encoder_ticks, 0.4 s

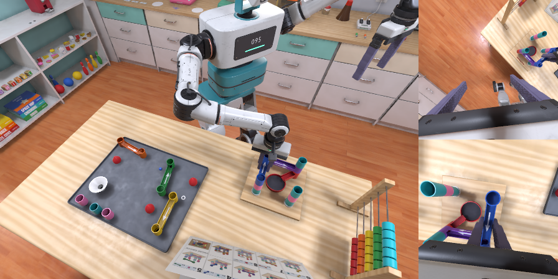R joints 89 34 -101 90 -91 79 109, 497 -165 120, 0 0 -100, -79 -61 0, 25. L joints 137 33 -120 74 -53 99 -146, 496 245 439, 0 0 -100, 0 -100 0, 128. Torso joints 342. Base. Camera 796 -585 899, -54 30 -78, 50 87 -2
3062,2433,898,3071,1016,2942,3283,25,3604,2421,678,2887,1443,3179,383,128,342,0,0,2048

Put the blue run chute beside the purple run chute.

3060,2433,896,3072,1013,2938,3284,40,3605,2421,678,2888,1443,3180,383,128,342,0,0,2048
